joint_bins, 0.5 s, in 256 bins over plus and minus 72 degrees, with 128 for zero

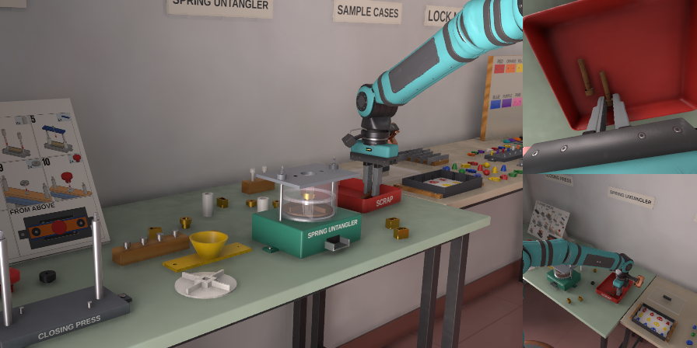R joints 21 7 110 0 62 66, 648 -230 22, 0 0 -100, 100 4 0, 13. Camera -207 982 396, 70 -68 -23, -69 -72 2

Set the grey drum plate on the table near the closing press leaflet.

128 128 127 128 129 128 65
